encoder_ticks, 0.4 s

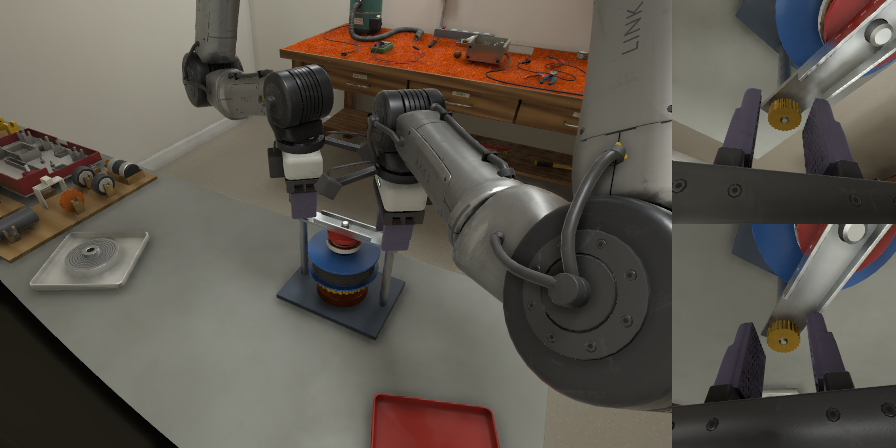R joints -1 25 -73 131 6 -106 116, 120 -54 170, 0 0 -100, 64 77 0, 36. L joints 47 23 -130 136 23 -90 -96, 87 98 169, 0 0 -100, -72 -70 0, 36. Torso joints 755. Base. Camera 494 321 531, -62 -50 -61, -64 77 2
2033,2333,1215,3539,2117,837,3368,36,2578,2305,572,3594,2309,1029,955,36,755,0,0,2048

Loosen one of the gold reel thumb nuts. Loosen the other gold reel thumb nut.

2034,2333,1215,3539,2117,837,3368,0,2578,2305,571,3594,2308,1029,955,2,755,0,0,2048
